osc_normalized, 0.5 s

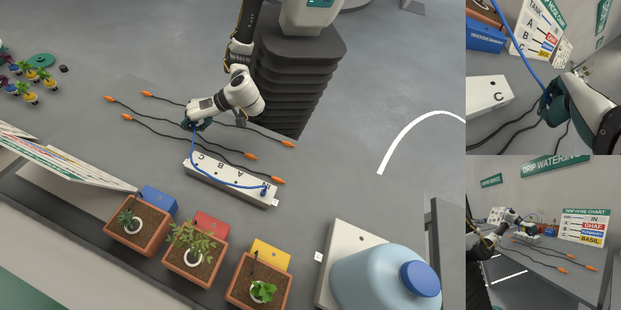R 349 -422 81, -4 -30 -95, 11 -95 29, 0, tips 19 40 106, 19 50 107, 7 45 61, -10 43 56, -22 42 50. Base. Camera 840 -390 681, -54 13 -83, 10 99 9

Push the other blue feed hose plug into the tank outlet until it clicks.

[0.042, -0.186, -0.006, -0.087, 0.336, 0.313, 1.00, 0.000, 0.000, 0.000, -0.001, -0.006, -0.002, 0.000, 0.000, 0.000, 0.000, 0.000, 0.000, 0.000, 0.000, 0.000, 0.000, 0.000, 0.000]
